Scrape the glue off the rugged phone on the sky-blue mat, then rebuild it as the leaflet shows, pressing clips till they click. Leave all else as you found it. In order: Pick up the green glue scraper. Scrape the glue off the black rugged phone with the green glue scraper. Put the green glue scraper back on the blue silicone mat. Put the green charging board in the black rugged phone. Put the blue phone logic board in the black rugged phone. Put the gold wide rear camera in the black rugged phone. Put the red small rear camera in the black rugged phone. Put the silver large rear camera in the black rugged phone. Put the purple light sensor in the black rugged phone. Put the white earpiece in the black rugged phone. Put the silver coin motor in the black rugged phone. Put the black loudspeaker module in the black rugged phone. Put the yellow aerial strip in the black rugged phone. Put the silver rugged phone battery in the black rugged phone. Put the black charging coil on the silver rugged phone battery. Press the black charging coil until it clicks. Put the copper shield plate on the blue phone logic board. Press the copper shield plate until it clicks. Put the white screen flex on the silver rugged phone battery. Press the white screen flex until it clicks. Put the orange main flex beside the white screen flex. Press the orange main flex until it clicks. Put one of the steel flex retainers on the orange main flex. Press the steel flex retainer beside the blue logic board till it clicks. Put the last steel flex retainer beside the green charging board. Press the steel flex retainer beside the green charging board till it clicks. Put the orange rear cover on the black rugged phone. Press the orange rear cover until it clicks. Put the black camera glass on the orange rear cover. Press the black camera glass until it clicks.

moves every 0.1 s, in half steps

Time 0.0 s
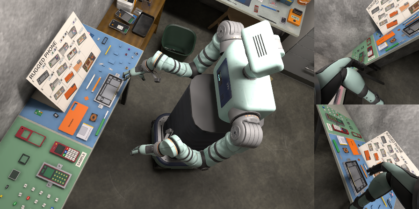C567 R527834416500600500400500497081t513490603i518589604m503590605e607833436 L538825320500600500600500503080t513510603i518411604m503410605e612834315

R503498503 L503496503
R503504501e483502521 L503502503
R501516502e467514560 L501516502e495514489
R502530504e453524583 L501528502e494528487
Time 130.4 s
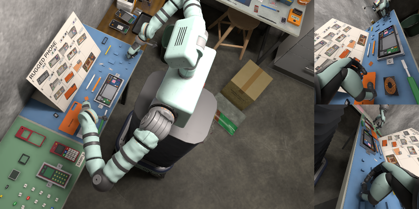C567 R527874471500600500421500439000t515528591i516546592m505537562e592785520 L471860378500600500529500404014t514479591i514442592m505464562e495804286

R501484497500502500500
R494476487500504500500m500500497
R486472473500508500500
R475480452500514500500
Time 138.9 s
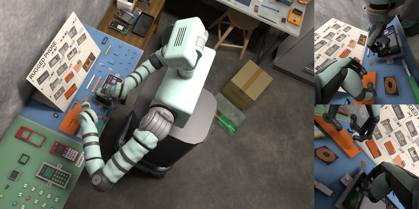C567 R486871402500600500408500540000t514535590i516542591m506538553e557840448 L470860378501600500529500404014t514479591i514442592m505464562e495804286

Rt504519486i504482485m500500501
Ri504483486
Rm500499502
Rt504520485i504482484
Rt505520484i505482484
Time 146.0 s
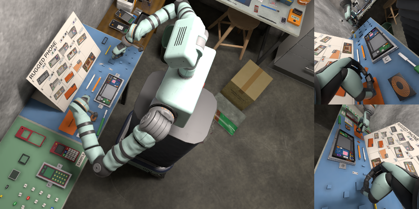C567 R506860461499600500411499455000t515535588i517544589m506536554e586805513 L470866389498599489485489402010t514477591i514445592m505464557e494821303

Rt500496501i500504502m500501498 L572500576496544500500
Rm500501500 L564504568498534501500
Rt501507496i501493496m500500502 L548508551498524501500
Rt503518488i504482486m500500503 L529510531499516498500
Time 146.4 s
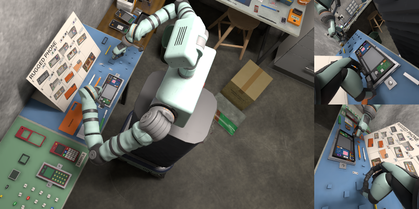C567 R506860461499600500411499455000t515535587i518543589m506537554e586805513 L482867402494599487463486408010t514477591i514445592m505464557e489822316

Rt505524481i505478479m500500501 L515506515
Rt504520485i503482485m500500498 L506500504500502500500
Rt504516488i504485488
Rt503512491i503489491m500500498
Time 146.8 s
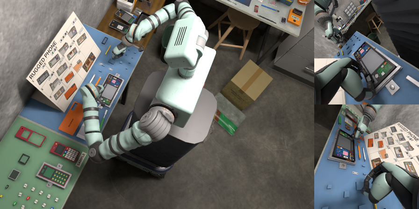C567 R506860461499600500411499455000t514536588i516543590m506537553e586805513 L483868404495599487461486409010t514477591i514445592m505464557e489823318

Rt503508494i503492494m500500498
Rt502504497i502496497m500500498 L502500499501498497500
Rt501499500i501501500m500501498 L500502500500498496500
Rt500496501i500504502 L499506498498496496500
Rm500500502 L501510497498496496500
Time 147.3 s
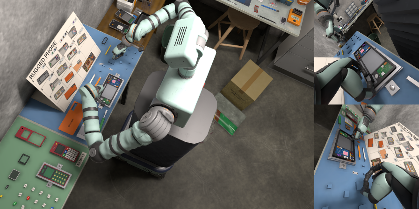C567 R506860461499600500411499455000t514534588i518545590m506538551e586805513 L483869404497599487462487408010t514477591i514445592m505464557e489823318

Rt501500500i499500500m500499504 L502510499
Rt502513492i502488491m500499505 L502506499
Rt505522484i505480482m500500503 L501502497
Rt505522482i506481482m500501499
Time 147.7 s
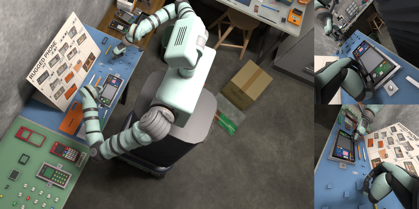C567 R506860461499600500411499455000t515535587i516544589m506537555e586805513 L483871404498599487463487408010t514477591i514445592m505464557e490824319

Rt504518487i505484487m500500498
Rt503514490i504487490m500500498
Rt502511492i503489492m500500498
R497496503500506500500t502507494i503493494m500501500 Lt500499500i500501500
R494496511500516500500t501498499i501502499m500499504 Lt500501500i500499500
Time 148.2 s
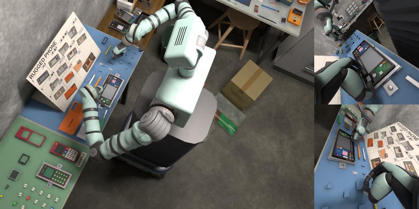C567 R505860461499600500410499457000t515536588i516544589m506537553e586805513 L483871404498599486463487408010t514477591i514445592m505464557e490824319

R486500523500534500500t500489502i500510502m500499508
R476502536500550500500t499488503i499512503 Lt500502500i500498500
R465510550500560500500t499491503i499508503m500500505 L502490499i500497500m500500502
R458518559502566499500t500497501 L501482497500498500500m500500504
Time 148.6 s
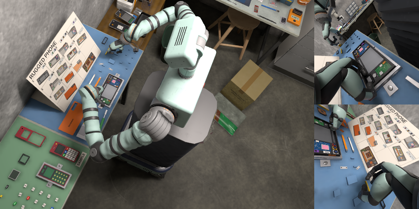C567 R501861468500600500401500483006t514526589i516553591m506536560e586810510 L483871404498599486463487408012t514479591i514444592m505464557e490824319

R461528556502566499500i499500500 L494468485503490501500
R466532547501562502500i500499500 L487454469504478500500m500500503
R478524534501548502500t500501501 L476454445509460500500
R489516520503530501500i500498500 L467464423512444502500
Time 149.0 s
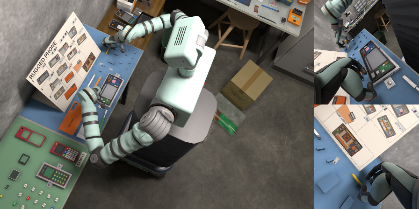C567 R493868479500600499404500530008t514525590i515554592m506536562e583820504 L480864399500599489475489404014t514479591i514442592m505464562e492822310

R495506509503516501500 L463478414512438503500
Rt500501500 L463490416512440503500
L471496434508452503500
Rt500501500i500499500 L482498458506468504500
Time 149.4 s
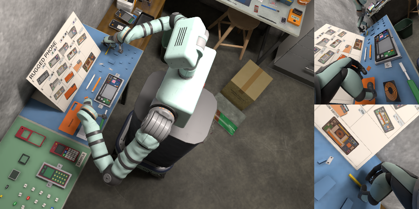C567 R492869481500600500408500539006t514526591i515553592m506536562e582821502 L472860381501600499522499402014t514479591i514442592m505464562e506824293

Rt500501500 L491500480503484503500
L497500493
L499498498498498501500
hold
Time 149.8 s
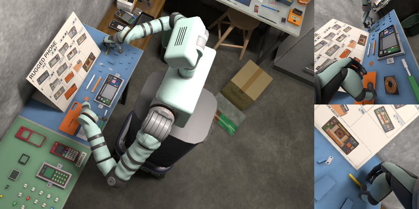C567 R492869481500600500408500539005t515527591i515552592m506536562e582821502 L470860378500600500529500404014t514479591i514442592m505464562e509824291

hold
hold
hold
R501500497
R499502494
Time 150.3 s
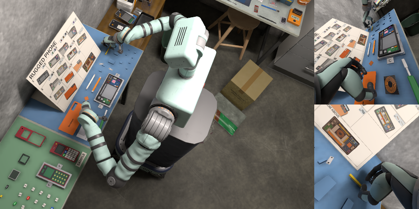C567 R492869481500600500408500539005t515527591i515552592m506536562e582821502 L470860378500600500529500404014t514480591i514442592m505464562e509824291

R499506492
R499510494
R500512496
R501510497
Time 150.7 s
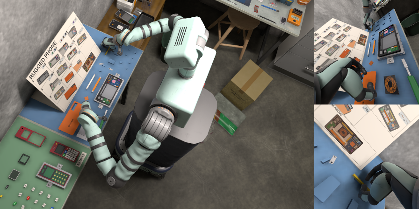C567 R492872480500600500408500539005t515527591i515552592m506536562e582823501 L470860378500600500529500404014t514479591i514442592m505464562e509824291

R502506499
R502502499
R502500499
hold
hold
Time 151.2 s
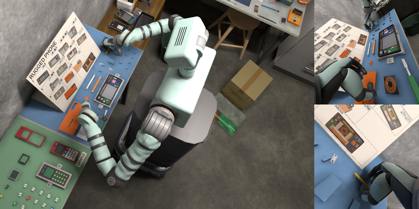C567 R492873480500600500408500539005t515527591i515552592m506536562e582823500 L470860378500600500529500404014t514480591i514442592m505464562e509824291

Rt500502500i500497500
Rt500504500i500495500
Ri501495500
Rt500504500i501495500
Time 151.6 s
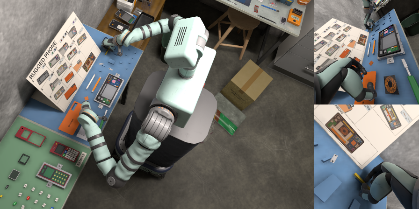C567 R492873480500600500408500539000t515530591i516547592m506536562e582823500 L470860378500600500529500404014t514479591i514442592m505464562e509824291

Rt500503500i501495500
Rt500503499i500496499
R500496500t500499499i500499499
R502490499t500502498i500498498m500500499
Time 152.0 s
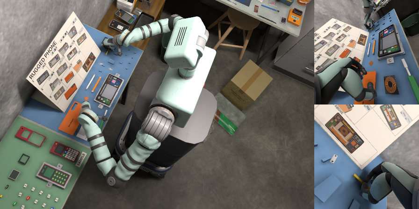C567 R491873480500600500408500539000t514531591i516544592m506536562e582823500 L470860378500600500529500404014t514479591i514442592m505464562e509824291

R503482497m500500498
R501476482m500500497
R500474465501500502500e486504493
R499482437502500504500m500500498
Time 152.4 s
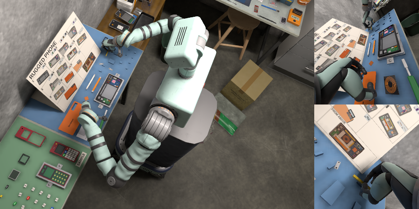C567 R491869474499600501408499539000t514531590i516544592m506536559e580824500 L470860378500600500529500404014t514479591i514442592m505464562e509824291

R498492416502500506500
R498496400504500509500
R498498394505500511500
R497498392505500511500e475542432
